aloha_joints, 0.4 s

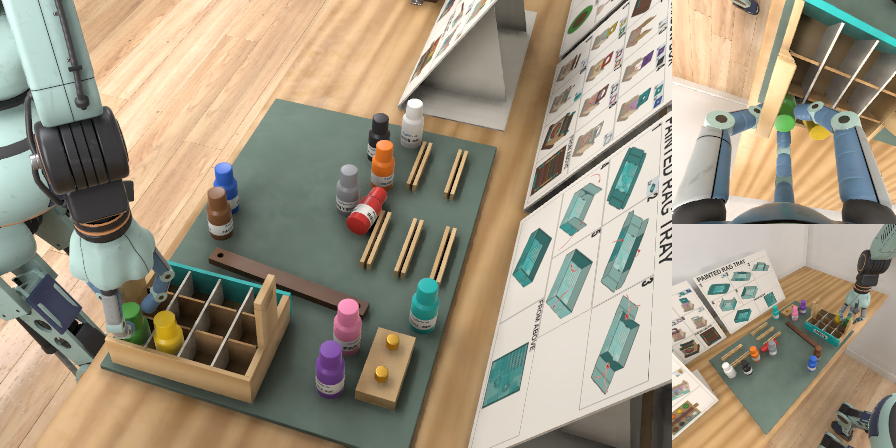R joints 42 27 117 11 30 -38, 304 -293 94, 0 0 -100, 97 -23 1, 28, tips 0 -23 146, 19 11 145, -18 10 146. Torso joints 270. Base. Camera 676 -772 821, -17 68 -72, 97 26 2
[0.731, 0.472, 2.043, 0.194, 0.522, -0.667, 0.20, 0.000, -0.023, 0.146, 0.019, 0.011, 0.145, -0.018, 0.010, 0.146, 0.270, 0.000, 0.000, 0.000]

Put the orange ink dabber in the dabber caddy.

[0.734, 0.449, 2.042, 0.187, 0.545, -0.662, 0.20, 0.000, -0.024, 0.146, 0.018, 0.011, 0.145, -0.018, 0.010, 0.146, 0.270, 0.000, 0.000, 0.000]
